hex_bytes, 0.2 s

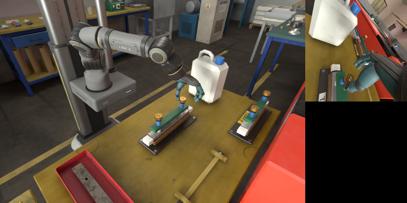R 132 378 534, -1 100 0, 100 1 2, 54, tips 15 4 104, 20 70 105, 5 70 105. Base. Camera 497, 0 59 81, 100 0 0

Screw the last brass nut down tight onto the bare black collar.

8348217FE80080080082D7F481A80C800800800800800800800800800
